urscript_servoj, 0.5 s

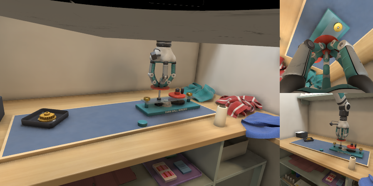R joints -3 56 80 0 44 -2, 685 35 130, 0 0 -100, 100 9 0, 17, tips 0 -17 145, 16 -5 145, 10 14 145, -9 13 145, -16 -5 145. Torso joints 861. Camera -28 181 289, 96 -8 -27, -7 -100 5
servoj([-0.0546, 0.9728, 1.3957, 0.0015, 0.7729, -0.0395])
rq_move(228)
set_thumb([0.000, -0.017, 0.145])
set_index([0.016, -0.005, 0.145])
set_middle([0.010, 0.014, 0.145])
set_ring([-0.009, 0.013, 0.145])
set_little([-0.016, -0.005, 0.145])
set_torso([0.861])

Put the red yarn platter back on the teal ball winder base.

servoj([-0.0550, 1.0640, 1.3597, 0.0016, 0.7145, -0.0393])
rq_move(252)
set_thumb([0.000, -0.005, 0.138])
set_index([0.000, -0.002, 0.136])
set_middle([0.000, -0.002, 0.134])
set_ring([-0.002, 0.003, 0.138])
set_little([0.000, 0.002, 0.135])
